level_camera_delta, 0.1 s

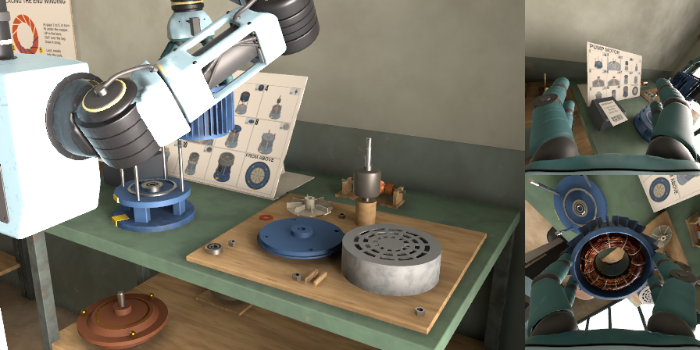R -128 176 1080, 6 100 2, 94 -6 34, 103, tips 19 -58 132, 19 61 131, -19 61 131, -19 -58 132. L -514 208 1337, 93 7 35, 36 -31 -88, 112, tips 19 66 131, 19 -66 131, -19 -66 131, -19 66 131. Base. Camera 472, 0 32 95, 100 1 0

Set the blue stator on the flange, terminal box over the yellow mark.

R459489519500493501485t499535501i500443496m500444497r500553496 L499500499500500500500 B500500500
